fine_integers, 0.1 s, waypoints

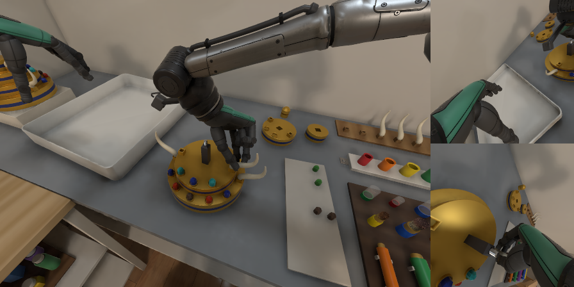R 439 -70 99, -56 -26 -79, 69 -67 -27, 6, tips 12 35 124, 23 54 125, 5 57 125, -10 43 56, -22 42 51. L 561 303 224, 0 0 -100, -79 61 0, 96, tips 15 12 123, 21 -106 124, 4 -106 125, -13 -107 122, -28 -104 102. Base. Head -3 31. Camera 199 -5 406, 70 -4 -71, -5 -100 1
43947,-7034,9877,-26778,-12745,10153,564,1213,3469,12402,2321,5411,12469,539,5656,12486,-973,4334,5563,-2185,4158,5073,56140,30263,22376,13873,-28176,24,9600,1509,1201,12308,2108,-10568,12423,399,-10622,12529,-1253,-10688,12155,-2814,-10439,10221,0,0,0,-521,5403

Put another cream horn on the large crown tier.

43738,-7224,10277,-26073,-13678,8435,0,1308,3670,12360,2336,5360,12393,543,5548,12434,-983,4358,5546,-2113,4080,5149,56298,30274,22347,13867,-28164,23,9600,1509,1201,12308,2108,-10567,12423,399,-10622,12529,-1253,-10688,12155,-2814,-10439,10221,47,23,0,-552,5360
